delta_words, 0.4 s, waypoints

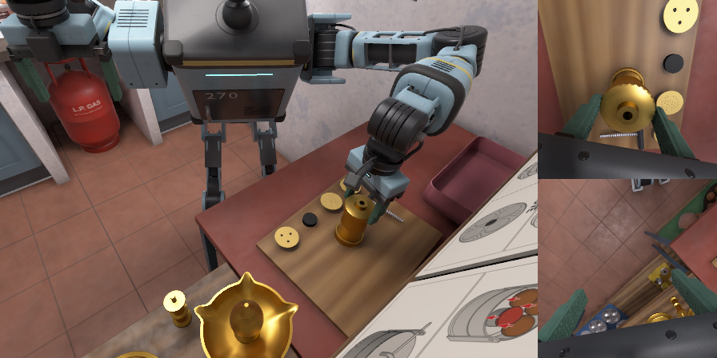R -313 304 469, 0 100 0, 99 0 11, 110. L 216 501 394, -1 100 -1, -48 0 87, 66. Base. Camera 628, 3 74 68, 100 -5 0

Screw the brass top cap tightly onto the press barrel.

R right 0 L down 4 cw 37 close 10 B500500500
